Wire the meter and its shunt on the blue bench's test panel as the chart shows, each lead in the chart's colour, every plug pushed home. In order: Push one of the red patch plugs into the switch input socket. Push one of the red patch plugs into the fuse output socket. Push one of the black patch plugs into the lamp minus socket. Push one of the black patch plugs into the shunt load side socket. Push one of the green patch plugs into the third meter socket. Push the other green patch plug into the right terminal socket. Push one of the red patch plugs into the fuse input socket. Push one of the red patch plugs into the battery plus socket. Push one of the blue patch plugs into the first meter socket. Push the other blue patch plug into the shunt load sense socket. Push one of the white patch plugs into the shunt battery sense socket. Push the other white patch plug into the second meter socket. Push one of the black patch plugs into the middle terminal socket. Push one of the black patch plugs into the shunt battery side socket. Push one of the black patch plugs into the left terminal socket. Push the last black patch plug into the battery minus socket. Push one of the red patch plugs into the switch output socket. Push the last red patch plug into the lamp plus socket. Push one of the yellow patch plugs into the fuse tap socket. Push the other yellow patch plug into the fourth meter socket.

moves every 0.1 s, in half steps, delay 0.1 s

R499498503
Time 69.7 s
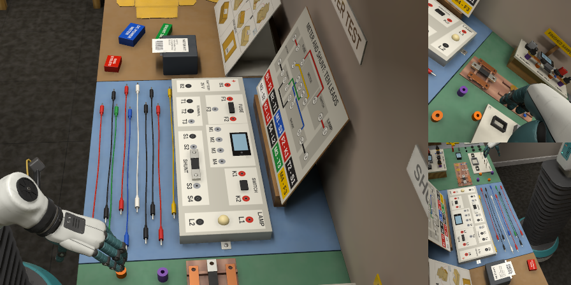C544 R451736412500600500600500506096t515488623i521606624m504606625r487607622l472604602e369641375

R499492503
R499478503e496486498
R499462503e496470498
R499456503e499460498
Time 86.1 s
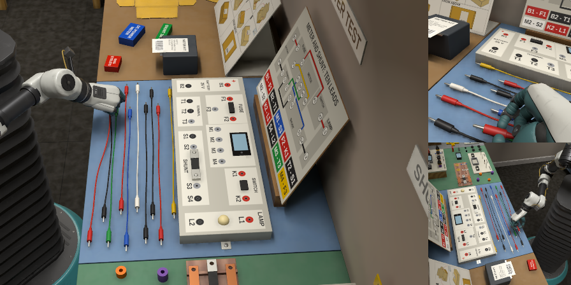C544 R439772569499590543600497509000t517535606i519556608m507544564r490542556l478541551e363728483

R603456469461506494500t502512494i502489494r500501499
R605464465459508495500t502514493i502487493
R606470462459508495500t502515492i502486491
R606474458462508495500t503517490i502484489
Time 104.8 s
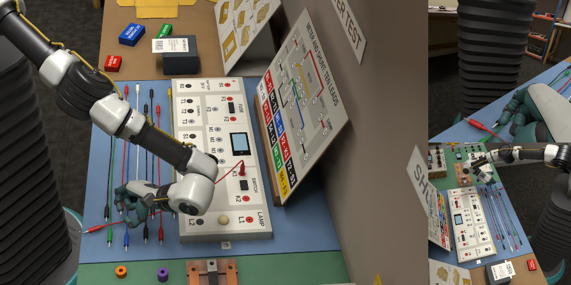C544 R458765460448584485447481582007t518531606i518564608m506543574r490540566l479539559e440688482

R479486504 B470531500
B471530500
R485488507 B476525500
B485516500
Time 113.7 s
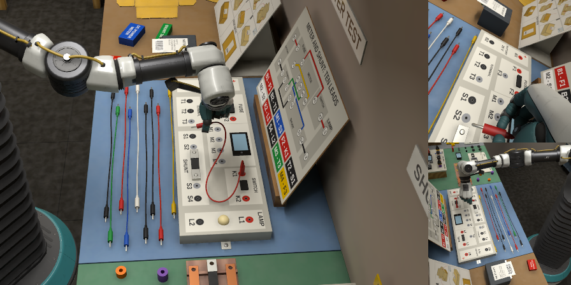C544 R509747521493599490515511598000t517535606i519555608m506545563r490543556l478542551e431687499

R561498587491526466500
R554506579491526466500
R549514571493528466500
R544522560493528466500
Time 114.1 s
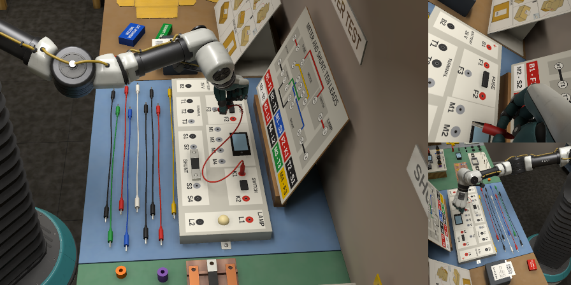C544 R522747537512598484535511593000t517535606i519555608m506545563r490543556l478542551e431694505

R539532551493528466500
R533542545493526466500
R526550542493524466500
R515554540494518468500
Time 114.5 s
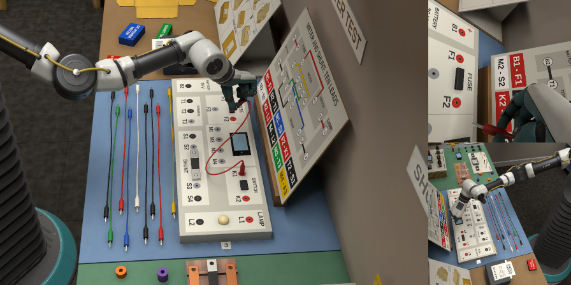C544 R531754547529593477554505584000t517535606i519555608m506545563r490543556l478542551e429705514

R506552536495514470500
R496542528495508477500
R494530520498504485500
R496524509t502514492i503486491m500500499
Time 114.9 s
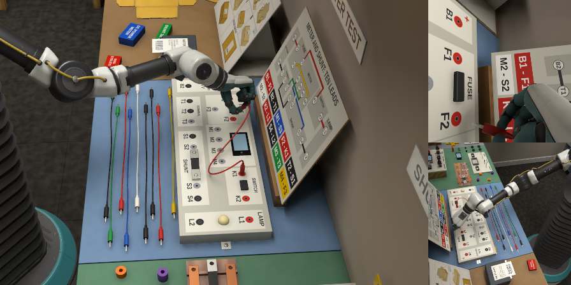C544 R534762553542586471561497579000t517535606i519555608m506545563r490543556l478542551e424714522

R498524501t501509495i502490494r500501499
R502520496499500498500t501508496i502491495
R502514496
R501506497r499500500
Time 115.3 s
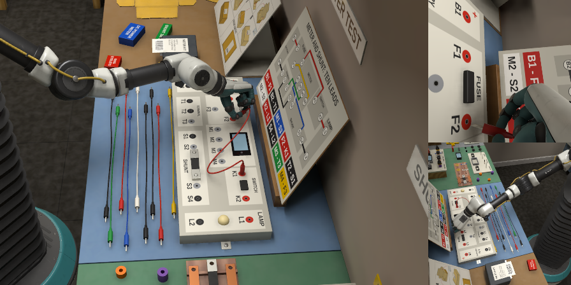C544 R534767554544585471561495579001t517534606i520555608m506545562r490544555l478542550e423716525

hold
hold
hold
R492498498501502497500
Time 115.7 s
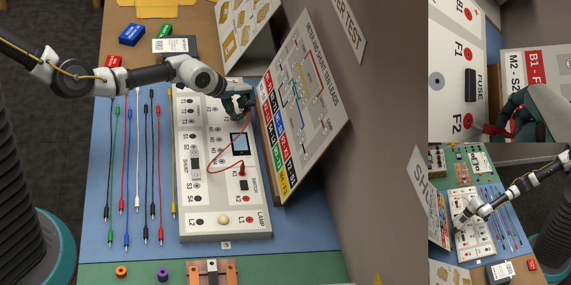C544 R535768554544585471561495579001t517535606i520555608m506545562r489543555l478542550e423716527

R488498500501502494500
R488500500500502496500t501509495
R493500500t501508496
R494502501499500498500
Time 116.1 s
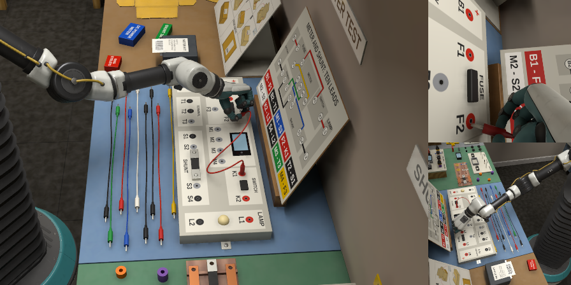C544 R534768554546584470562494578001t517535606i520555608m506545562r489543555l478542550e422717525

R492500503t502508496
R489498505498500497500t502509496
R485496507497498495500t503511495i501489493m500500501
R485494510495498492500t502513494i501487492
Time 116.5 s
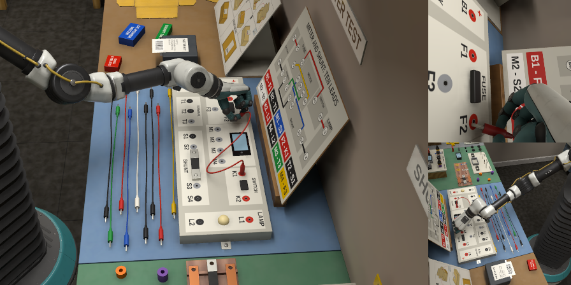C544 R533769554547583470562494578001t517535606i520555608m506545562r489543555l478542550e421718524

R485494510494496490500t503515492i502485490
R483494511493496488500t503517491i503484489
R481494512492496486500t504518490i504483488
R480496513490498487500i503483488
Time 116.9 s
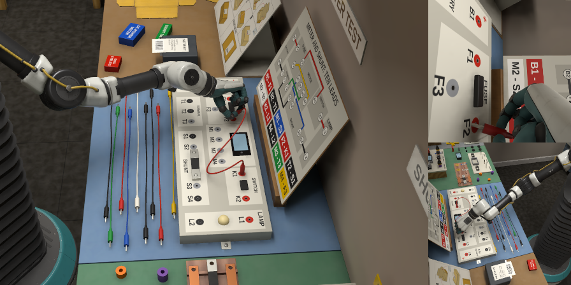C544 R531768556553578467560493580000t516535606i520555608m506545563r489543555l478542550e418721522

R483496511491498489500
R488498507
R493500504498498497500
hold
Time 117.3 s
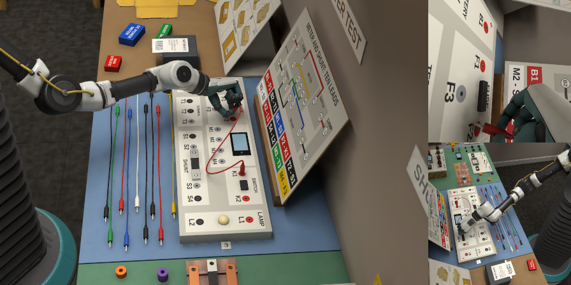C544 R528767557558573465558493581000t517535606i519555608m506545563r489543555l478542550e415724521

hold
hold
hold
hold
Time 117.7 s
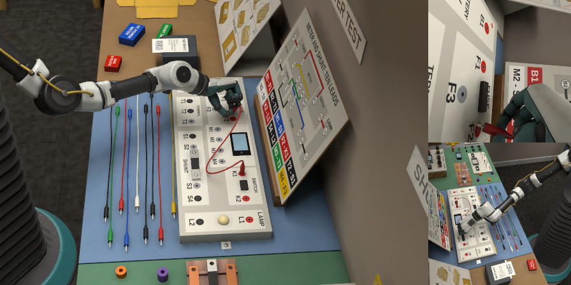C544 R528768557558573465558493581000t517535606i519555608m506545563r489543555l478542550e415724521

hold
R496486500
R497476499
R507480493501504497500t503516491i503485490
R519492486502510499500t502512494i502488493m500500499
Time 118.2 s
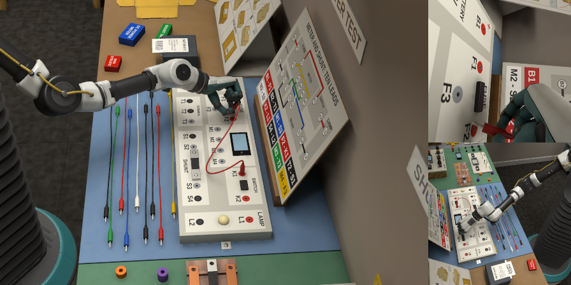C544 R528766557558573465558493581000t517535606i519555608m506545563r489543555l478542550e415724520

R525502484502512499500t502508496i502492495
R525502484502512499500
R518508487
R511510491
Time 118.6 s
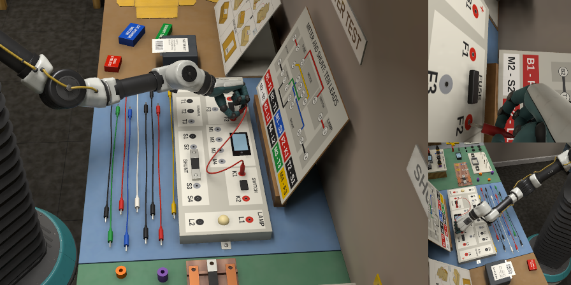C544 R533767554556573461564492576001t518534606i521555608m506545562r489543555l478542550e418722524

R504506495
hold
hold
hold
hold
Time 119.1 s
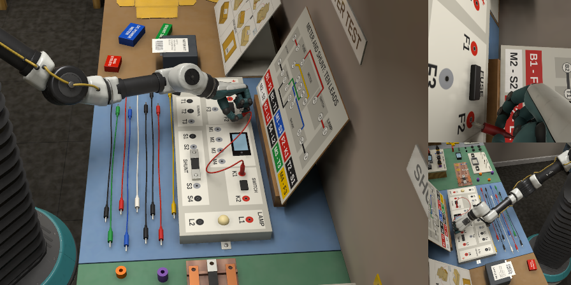C544 R535768553556573461564492576001t518535606i521555608m506545562r489543555l478542550e419721527

R496498498
R498498497
R499500494
hold
R498498497
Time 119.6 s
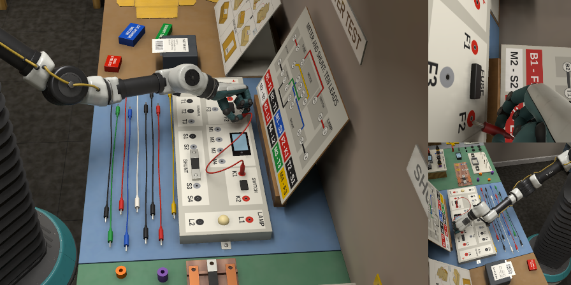C544 R535768553556573461564491576001t518535606i521555608m506545562r489543555l478542550e419721527

hold
hold
R495494503493500497500
R494494506489498493500
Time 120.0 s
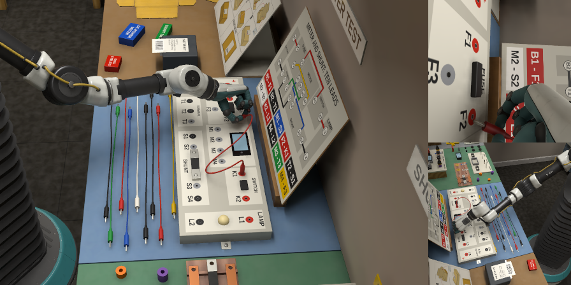C544 R535769552556573461564492576001t518535606i521555608m506545562r489543555l478542550e419721526

R494496506
R495502503t503510495i500489493m500500501
R492502503t503512494i500488492
R492502505t503514493i501486491
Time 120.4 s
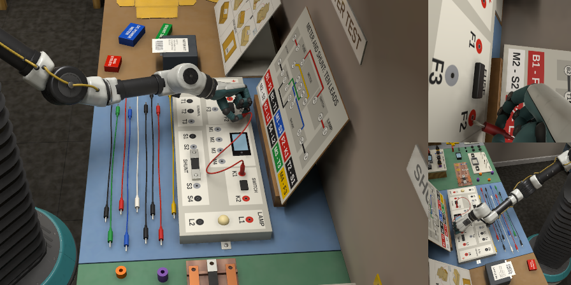C544 R535768553558570458563494577001t518535606i520555608m506545562r489543555l478542550e418722527

R490498506500498500500t503516492i503485491
R488494507t503517491i503484489
R485490507503496501500t503513494i502487492m500500499
R485488510504494502500t502508497i501491495
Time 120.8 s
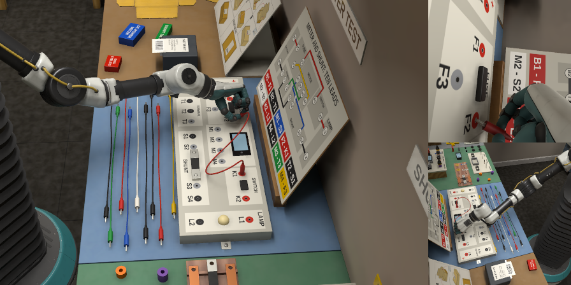C544 R533769554558570459563494578000t518535606i519555608m506545563r489543555l478542550e417723526

R481490512504494502500t503510496i502490494
R480492513504494502500t503512494i503488493
R480496513502494503500t503510495i501489493
R480498510t502512494i498486490
